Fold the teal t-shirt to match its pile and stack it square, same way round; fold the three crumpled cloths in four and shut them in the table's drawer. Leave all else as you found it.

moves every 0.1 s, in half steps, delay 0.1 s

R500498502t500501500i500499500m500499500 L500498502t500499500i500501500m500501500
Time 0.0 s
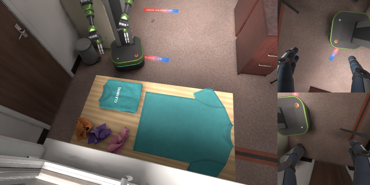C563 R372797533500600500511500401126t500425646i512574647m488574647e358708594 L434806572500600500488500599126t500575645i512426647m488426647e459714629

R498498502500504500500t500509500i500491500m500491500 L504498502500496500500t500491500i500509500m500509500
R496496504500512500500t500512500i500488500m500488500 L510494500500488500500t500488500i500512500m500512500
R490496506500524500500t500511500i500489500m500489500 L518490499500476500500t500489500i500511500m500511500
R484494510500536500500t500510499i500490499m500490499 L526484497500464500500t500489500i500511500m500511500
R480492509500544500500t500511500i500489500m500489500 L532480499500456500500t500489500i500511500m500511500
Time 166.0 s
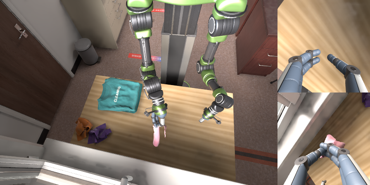C563 R502716308490589455445533577000t500499643i512499645m488504647e492738402 L585779332500600500415500447018t500518646i512483647m488483647e594751423

hold
hold
hold
hold
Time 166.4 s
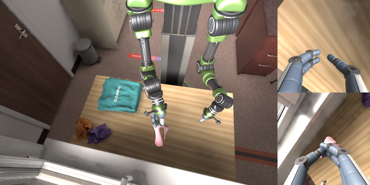C563 R502716308490589455445533577000t500499643i512499645m488504647e492738402 L585779332500600500415500447018t500518646i512483647m488483647e594751423

hold
hold
hold
hold
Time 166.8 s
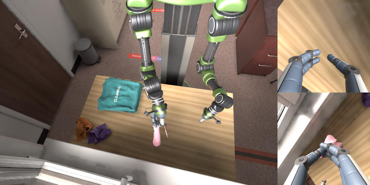C563 R502716308490589455445533577000t500499643i512499645m488504647e492738402 L585779332500600500415500447018t500518646i512483647m488483647e594751423

hold
hold
hold
hold
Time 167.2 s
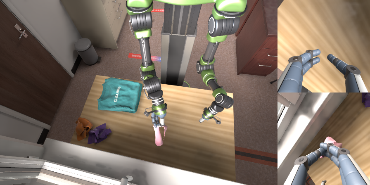C563 R502716308490589455445533577000t500499643i512499645m488504647e492738402 L585779332500600500415500447018t500518646i512483647m488483647e594751423

hold
hold
hold
hold
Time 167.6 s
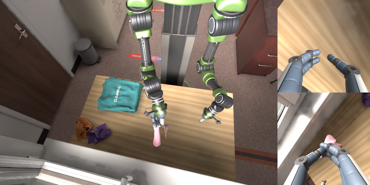C563 R502716308490589455445533577000t500499643i512499645m488504647e492738402 L585779332500600500415500447018t500518646i512483647m488483647e594751423

hold
hold
hold
hold
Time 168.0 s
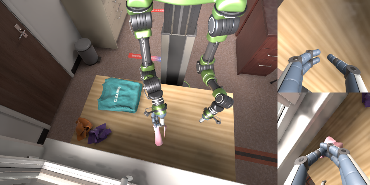C563 R502716308490589455445533577000t500499643i512499645m488504647e492738402 L585779332500600500415500447018t500518646i512483647m488483647e594751423

hold
hold
hold
hold
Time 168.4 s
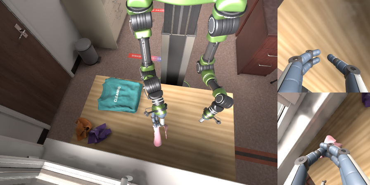C563 R502716308490589455445533577000t500499643i512499645m488504647e492738402 L585779332500600500415500447018t500518646i512483647m488483647e594751423

hold
hold
hold
hold
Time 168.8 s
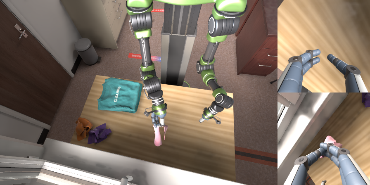C563 R502716308490589455445533577000t500499643i512499645m488504647e492738402 L585779332500600500415500447018t500518646i512483647m488483647e594751423

hold
hold
hold
R511498501500498500500 L501498502
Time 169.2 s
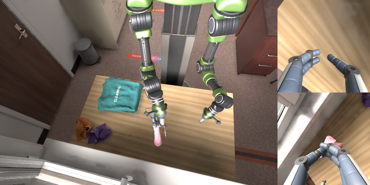C563 R502716308490589455445533577000t500499643i512499645m488504647e492738402 L585779332500600500415500447018t500518646i512483647m488483647e594751423

R527498500501496502500 L503498501
R547496497501494502500 L504498499
R562496497499494504500 L506500498
R572496494499492504500 L508500498500498500500
